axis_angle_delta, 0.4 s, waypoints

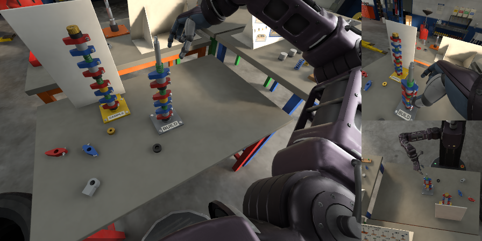R 488 -220 1056, -1 50 -87, 100 2 0, 36, tips 12 6 104, 13 72 106, 5 36 62, -8 34 53, -18 34 49. Base. Head -28 52. Camera 117 -38 1265, 54 -29 -79, -47 -88 0

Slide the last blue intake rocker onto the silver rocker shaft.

position: -6.2 5.7 -2.3; rotation: 0.01 0.12 0.99 2.9; gripper: 3.6; thumb: 0.0 -0.1 0.0; index: 0.0 0.0 0.0; middle: 0.0 0.0 0.1; ring: 0.0 0.0 0.2; little: 0.1 -0.1 0.1
base: 0.0 0.0 0.0
head: 0.1 0.0
